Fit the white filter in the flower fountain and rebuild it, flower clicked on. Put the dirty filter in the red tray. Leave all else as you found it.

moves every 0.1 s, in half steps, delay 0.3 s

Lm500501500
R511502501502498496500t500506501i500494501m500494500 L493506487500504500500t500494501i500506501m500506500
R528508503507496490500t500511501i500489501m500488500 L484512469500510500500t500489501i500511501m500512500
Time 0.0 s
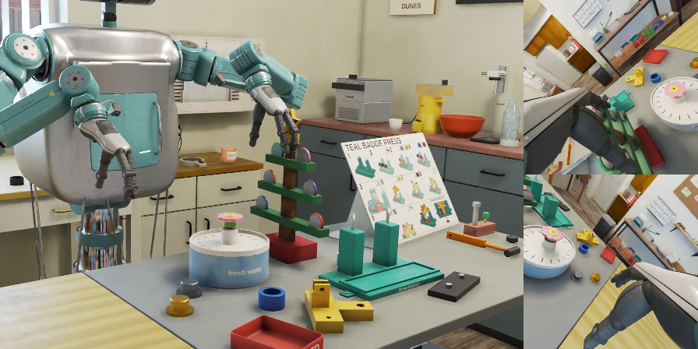C511 R430569575500600500570500429096t515488623i521606624m504606625e349554579 L507553634500600500430500571096t515512623i521394624m504394625e520526716

R547514504516494483500t500511501i500488501m500488500 L472522445500516500500t500492501i500512501m500512500
R564520507520492479500t500512500i500488500m500488500 L462532426500522500500t500494500i500505500m500505500
R576522510522490475500t500512500i500489500m500488500 L457538414500528500500
R579522512522490471500t500512500i500489500m500488500 L454538411500530500500t500488501i500506501m500503500
R580524510522490471500t500512500i500489500m500488500 L452538410498528499500t500497500i500502500m500503500
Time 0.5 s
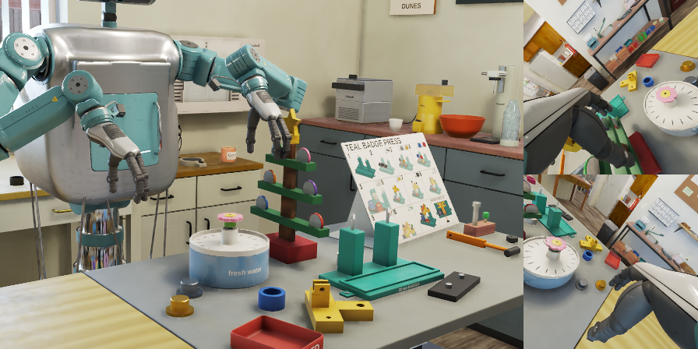C511 R438571576508599508572499431080t515499624i521594626m504595625e351556580 L503556626500600500437500577082t515503624i521406626m504405625e519528710

R580524510522490471500t500506500i500497500m500499500 L452540410498528499500t500491501i500505501m500503500e468510431
R580524510524490472500t501519498i500489499m500495499 L458544417498526499500t501482499i500511500m500507500
R581524509525490470500t500501500i500498500m500497500 L466548431498522499500t500503499i500499499m500501500
R579526509522490471500t500507499i500493499m500495499 L478550457499514502500i500496499m500499500
R571528510520492474500t499494500i500502500m500498500 L491548482499506502500t499513500
